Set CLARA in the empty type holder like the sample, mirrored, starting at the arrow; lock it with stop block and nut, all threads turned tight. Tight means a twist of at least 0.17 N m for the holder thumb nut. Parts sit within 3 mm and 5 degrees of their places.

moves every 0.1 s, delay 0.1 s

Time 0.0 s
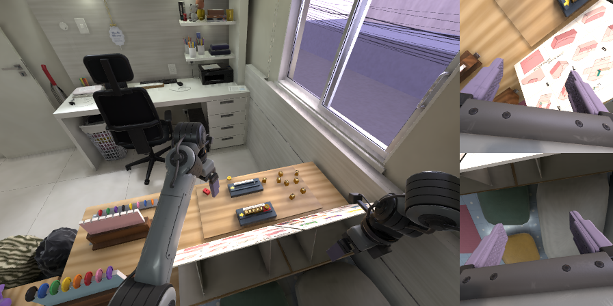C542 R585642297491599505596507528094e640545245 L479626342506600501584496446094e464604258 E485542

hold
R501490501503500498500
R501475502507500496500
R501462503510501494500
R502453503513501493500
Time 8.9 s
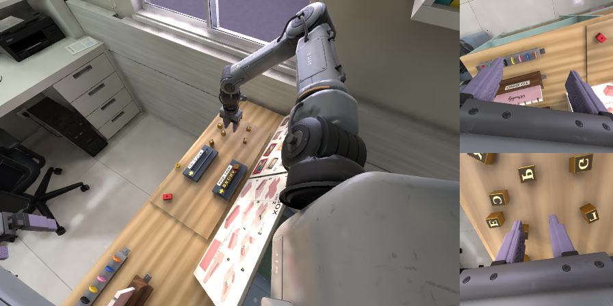C561 R502687390500600500587500450037e552564372 L383620258501600506583496556094e455598211 E419560

R485497531520505487500
R487496529519505488500
R492497518512503492500
hold
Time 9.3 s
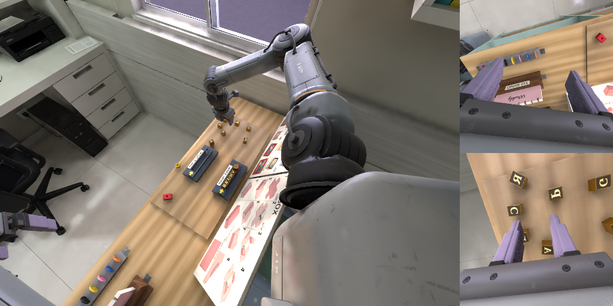C561 R497686403517595525583500444040e544577373 L383620258501600506583496556094e455598211 E419560

hold
hold
hold
hold
R495505510501502500500
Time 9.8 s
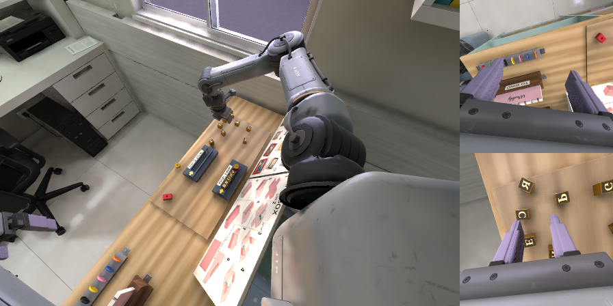C561 R496685404520594529582500443040e542579373 L383620258501600506583496556094e455598211 E419560

R491511519501504500500
R492518515500503500500
R497521507
R500514502501501500500
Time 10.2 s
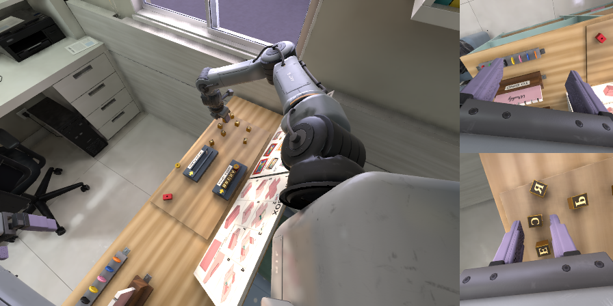C561 R493692410522594528580500440040e537587371 L383620258501600506583496556094e455598211 E419560

R500504500
R500500500500500500500
R500500500500499500460
hold
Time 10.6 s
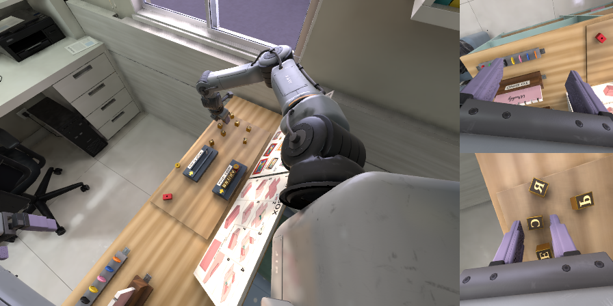C561 R493693410522593529580500440040e536588371 L383620258501600506583496556094e455598211 E419560

hold
hold
hold
hold
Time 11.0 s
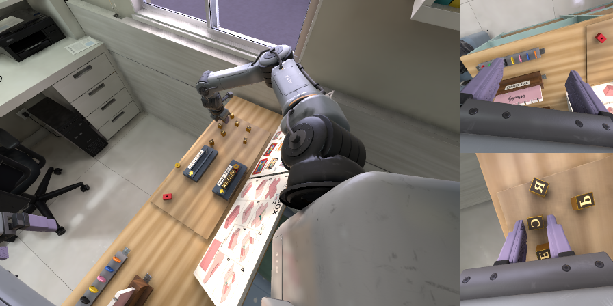C561 R493693410521593529580500440022e536587371 L383620258501600506583496556094e455598211 E419560

hold
hold
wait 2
R500484500
R499468498500498500500
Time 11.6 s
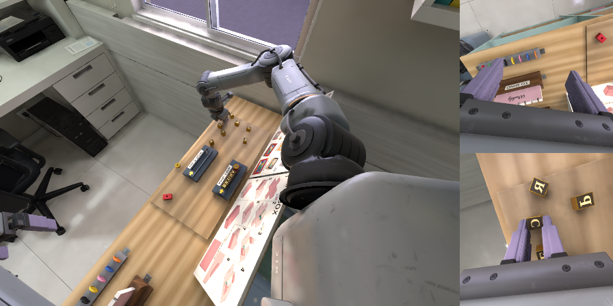C561 R493691409521593529580500440021e537586372 L383620258501600506583496556094e455598211 E419560

R494462492500487500500
R489467482500473499500
R486480473500462499500
R483493469500457500500
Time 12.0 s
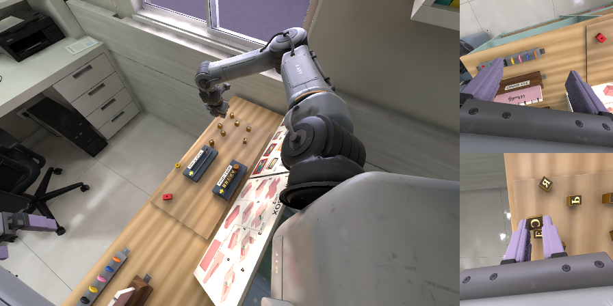C561 R489677403510593535596500473021e544574373 L383620258501600506583496556094e455598211 E419560

R482500466499455500500
R481500466499453500500
R481500466500453500500
R482500464500454501500
